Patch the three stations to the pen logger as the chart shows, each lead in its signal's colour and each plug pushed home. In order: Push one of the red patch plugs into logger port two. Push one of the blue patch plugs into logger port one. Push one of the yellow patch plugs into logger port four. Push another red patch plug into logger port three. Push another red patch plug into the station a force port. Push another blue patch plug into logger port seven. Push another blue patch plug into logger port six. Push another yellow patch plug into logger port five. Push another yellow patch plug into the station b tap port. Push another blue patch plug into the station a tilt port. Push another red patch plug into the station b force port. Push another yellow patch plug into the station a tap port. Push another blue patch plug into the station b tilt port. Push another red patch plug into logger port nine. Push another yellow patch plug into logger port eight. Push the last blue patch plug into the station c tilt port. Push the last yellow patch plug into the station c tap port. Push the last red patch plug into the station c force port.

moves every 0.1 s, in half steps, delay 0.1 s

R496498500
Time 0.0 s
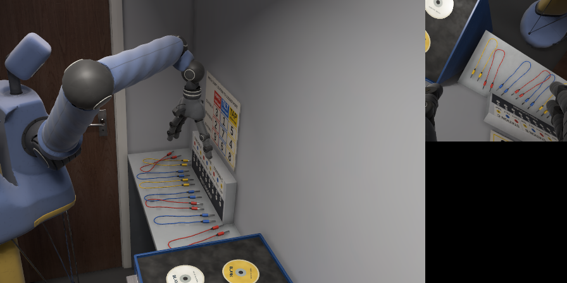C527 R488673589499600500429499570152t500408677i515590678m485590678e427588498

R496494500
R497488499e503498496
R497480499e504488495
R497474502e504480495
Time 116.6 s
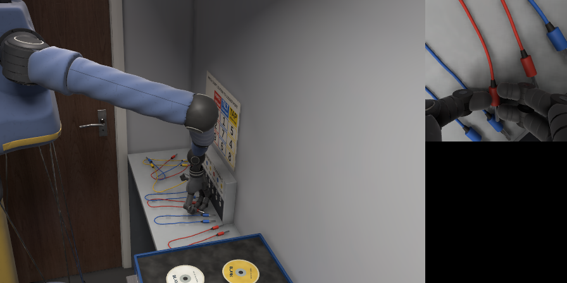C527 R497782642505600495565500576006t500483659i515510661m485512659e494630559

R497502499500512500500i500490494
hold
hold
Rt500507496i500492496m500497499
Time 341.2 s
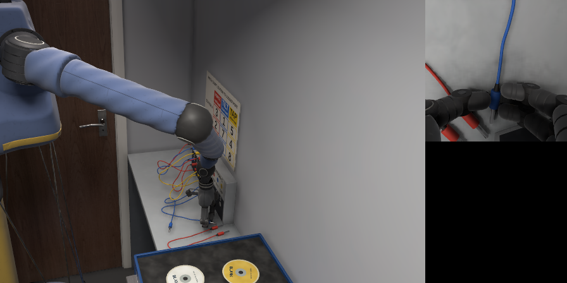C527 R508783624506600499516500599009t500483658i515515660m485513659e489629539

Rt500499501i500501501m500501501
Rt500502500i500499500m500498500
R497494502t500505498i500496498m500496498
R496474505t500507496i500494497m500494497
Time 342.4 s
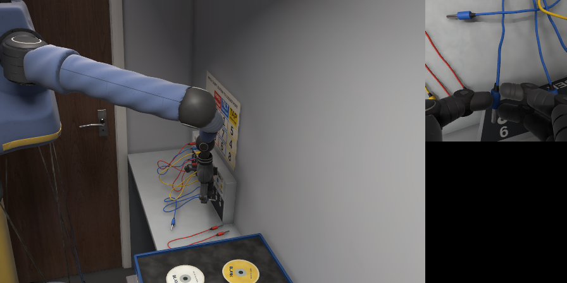C527 R504751636505600500507500600007t500484658i515513660m485513660e492613541

R464422596496468497500e523460579
R459442607495462496500e523474599
R459462612495462496500e520486606
R459486607496466497500e514496609
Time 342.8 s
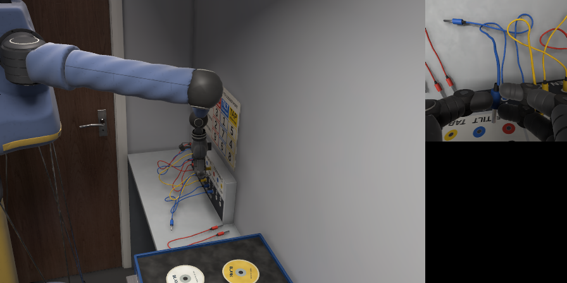C527 R496738658508600499480503598007t500484658i515513660m485513660e497606562

R462508596498470497500e509510598
R471522571499480498500e504520573
R481524545e501518547
R495514521502498499500e500514516
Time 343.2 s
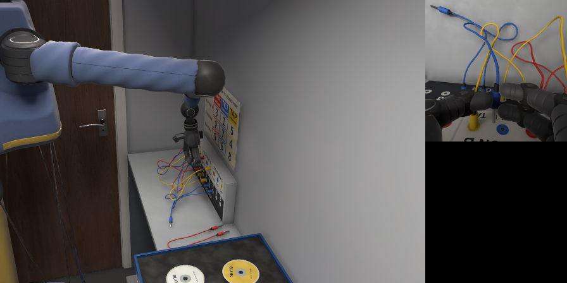C527 R490742674509600499466505594007t500484658i515513660m485513660e498608580

R504502507
R505498502
hold
R499496503
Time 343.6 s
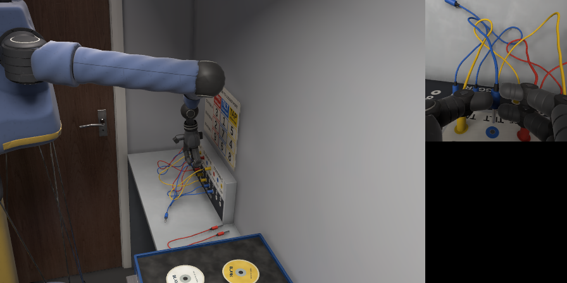C527 R491743675510600499465504594007t500484658i515513660m485513660e498609580

Rt500509495i500495498
hold
hold
hold
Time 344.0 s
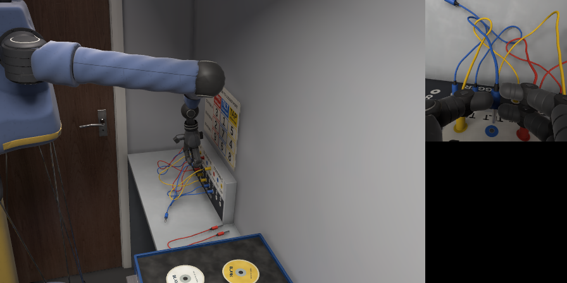C527 R491743676510600500465504594007t500485658i515513660m485513660e498609580

hold
R497498499
hold
hold
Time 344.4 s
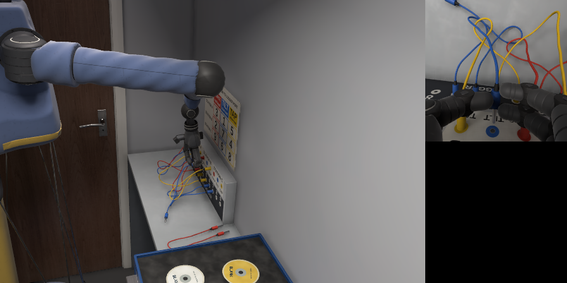C527 R491743675510600500465504594007t500485658i515513660m485514660e498609580

hold
R507496505498504501500
R516496509
R519496510498504501500
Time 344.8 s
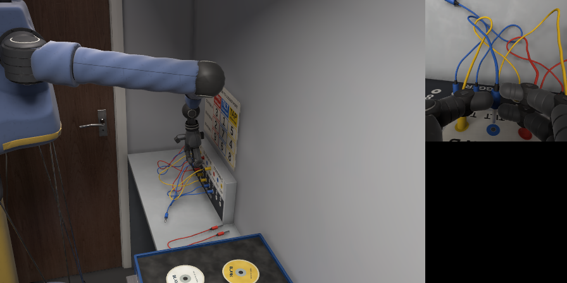C527 R493743676509600499467504594007t500485658i515513660m485514660e498609581

R515496506
R513496507
R513496507
R515498506
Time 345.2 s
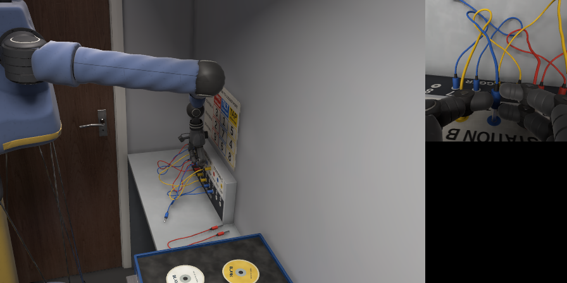C527 R497743677509600498468505595006t500485658i515513660m485514660e498609582

R515498506
hold
hold
hold
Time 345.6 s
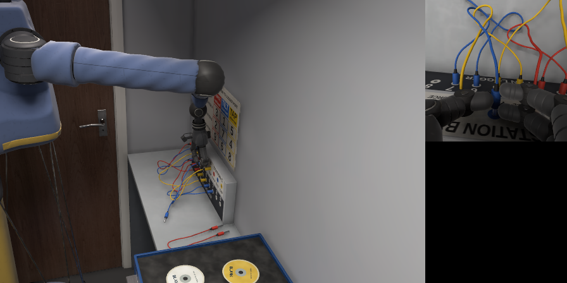C527 R499743678509600498468504595006t500485658i515513660m485514660e498609582

Rt500504497i500498499m500496498
Rt500499500i500499500m500499500
Rt500498500i500502500m500502500
Rt500497500i500503500m500503500
R498498501t500496500i500505500m500505500
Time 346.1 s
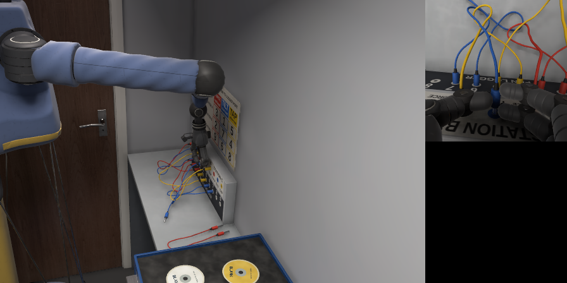C527 R499743678509600498468504595010t500482658i515515660m485514660e498609582

Rt500496500i500505500m500506500
Rm500507501
Rm500506501
Rm500506501
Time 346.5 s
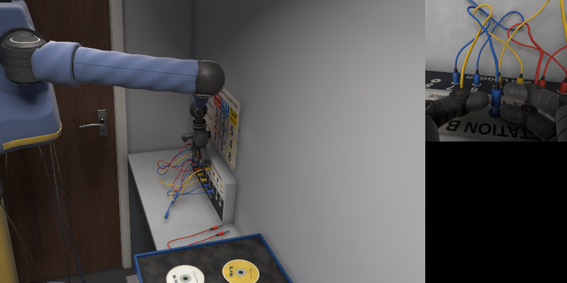C527 R500743678509600499468504595018t500479658i515519660m485519659e498609582

hold
R491500500
R477502496m500504502
R469504494498502501500e500504500
R470506491e500504500
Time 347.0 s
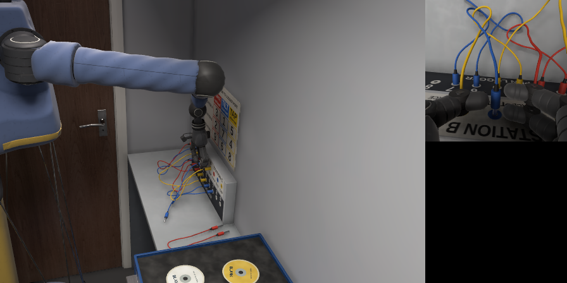C527 R497743678509600499468504595019t500479658i515519660m485520659e498609581

R477506492
Rm500501502
Rm500500501
Rt500504500i500495500m500496500
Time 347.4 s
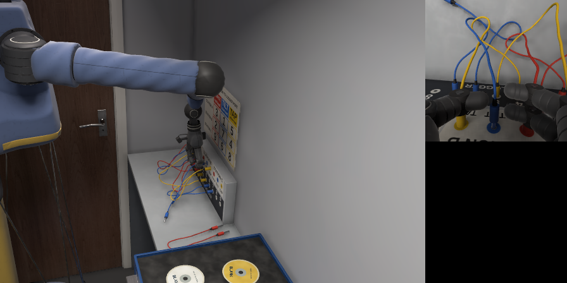C527 R494744676508600499469504595020t500479658i515519660m485522661e498610581

Rt500505500m500494499
Ri500495500m500494499
Rt500503500i500495499m500494499
Rt500503500i500495500m500495500
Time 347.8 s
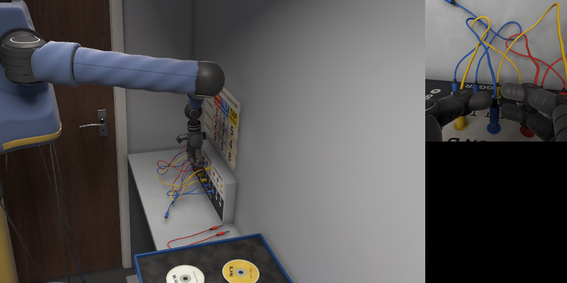C527 R494744676508600498469504595008t500484658i515513660m485515660e498610582

Rt500503500i500495500m500495500
Rt500503500i500495500m500501500
Rt500504500i500496500m500501500
Rt500500499i500500499m500498499
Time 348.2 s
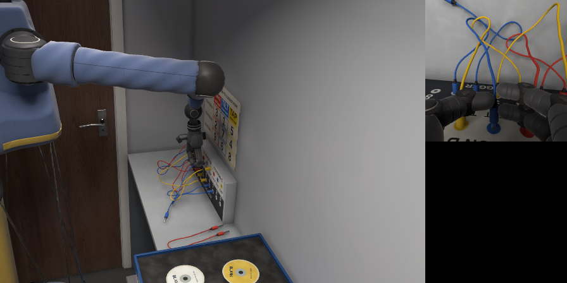C527 R494744676508600498469505595001t500488659i515508660m485515660e498610582

Rt500501499i500499499m500495499
Rt500502498i500498498m500494498
hold
Ri500499500
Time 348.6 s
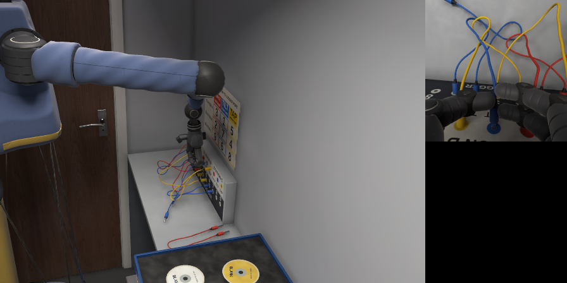C527 R494744676508600498469505595000t500487658i515507659m485513660e498610582

R504496503
R509496504
R512496505i500499500
R513498507
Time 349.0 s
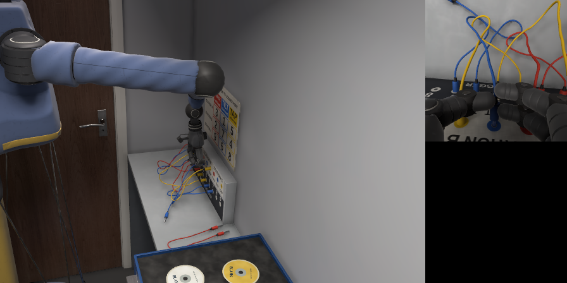C527 R495744677508600498469505595000t500487658i515507659m485513660e498610582

R517498506500502500500
R521498509
R525498509
R524500507
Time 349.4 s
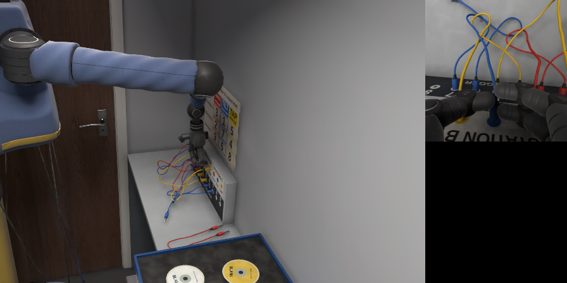C527 R498743678508600499469504595000t500487658i515506659m485513660e498610582

R517500506
hold
R506498503
R500498500
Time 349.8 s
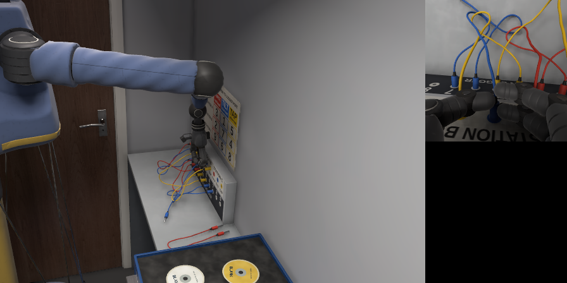C527 R498743678508600499469504595000t500487658i515506659m485513660e498610582

R496500500
R492500498
Rt500500499i500503500m500499499
Rt500495500i500509500m500504499
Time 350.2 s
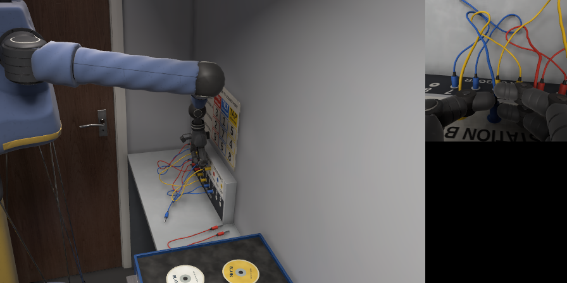C527 R498743678508600499469504595000t500487658i515507659m485513660e498610581

Rt500491501i500513501m500507500
Rt500492501i500511501m500508500
Rm500508501
Rm500508501
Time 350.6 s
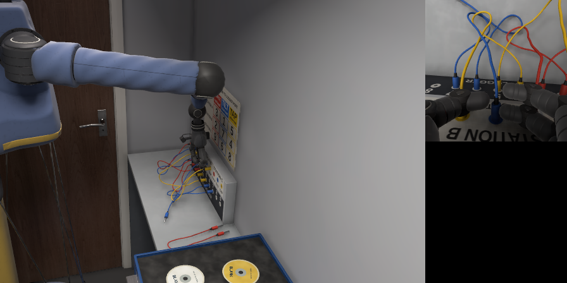C527 R498743677508600498470504595018t500478659i515520660m485517658e498610581

Rm500508502
Rm500509502
Rm500509503
R494498506m500510503
R494492506m500510504
R493488504
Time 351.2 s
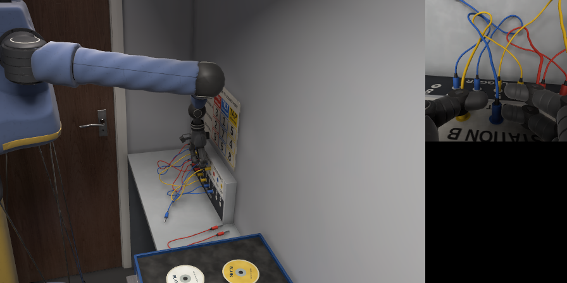C527 R497743677508600499470504595021t500478659i515520660m485521659e498610581

R495492503
Rm500499501
Rm500495499
R497496499m500494498
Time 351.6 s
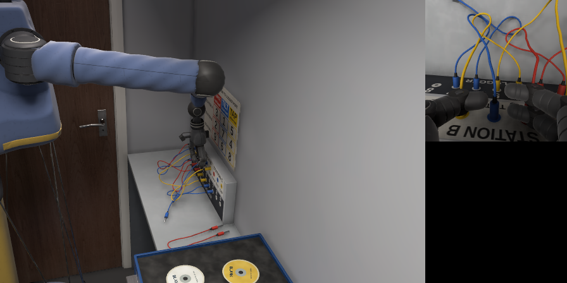C527 R497742678508600498469504595022t500478659i515520660m485524661e498609582

R496492500
R490476499e501484497
R489460492
R502458471501500502500
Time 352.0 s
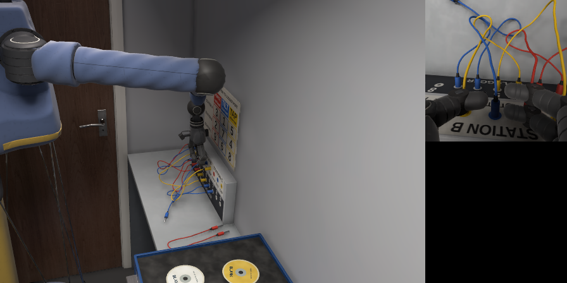C527 R496738677508600498469504595020t500478659i515520660m485521660e498606581

R519466444501498506500
R529486416501494506500e495490412
R534504397502490503500e489498398
R534524392501486502500e483508395
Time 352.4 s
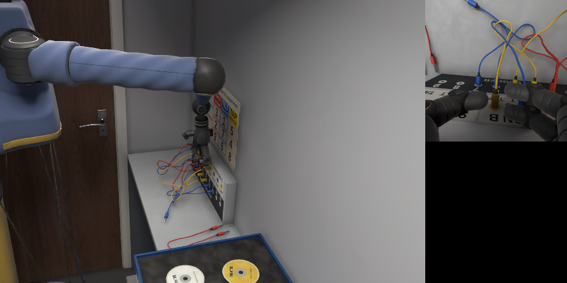C527 R504735656505600500464502593020t500478659i515520660m485521660e497603562

R530540392503484501500e481518399
R525556401502486499500e479526413
R525570404502488499500e479534425
R524576411502490499500
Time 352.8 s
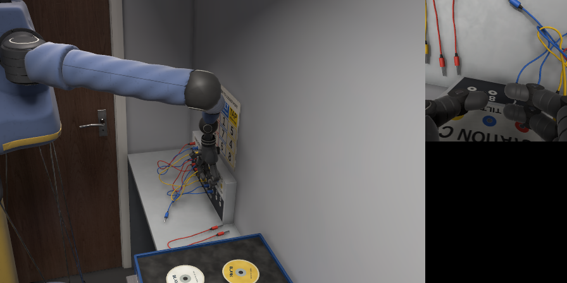C527 R509747637505600502455501589020t500478659i515520660m485521660e493607542

R523580414501490497500
R522572419501492497500
R518562426502494499500e481526458
R512540439502494499500
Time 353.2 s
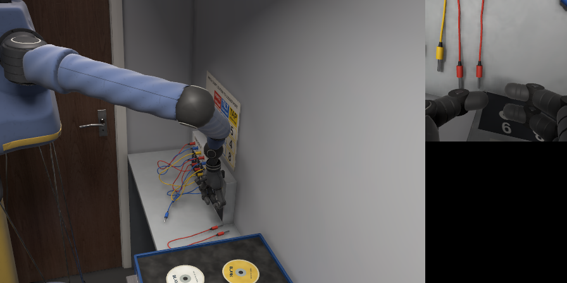C527 R515764619505600503450500586020t500478659i515520660m485521660e489614531

R510516456
R503504476
hold
R498498501
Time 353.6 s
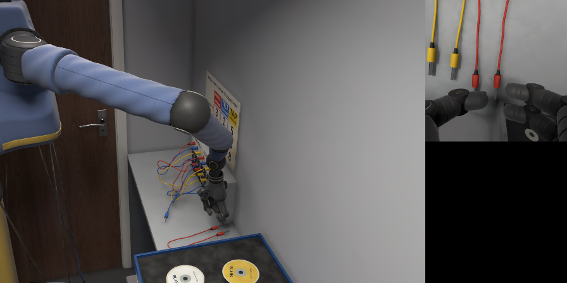C527 R517766613505600503448500586020t500478659i515520660m485521660e487615526

hold
hold
hold
R494522506499504498500
R490548510499506498500
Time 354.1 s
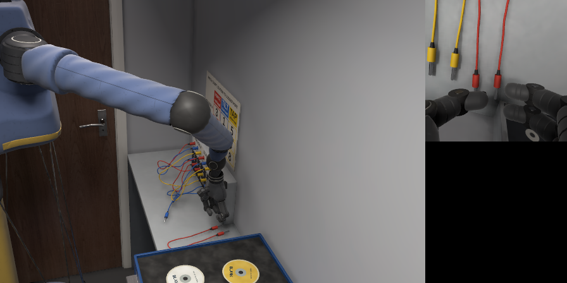C527 R517767613505600503449500586020t500478659i515520660m485521660e487616527

R491558509500506500500
R496552505e506534527
R497540502e505524522
R497522502
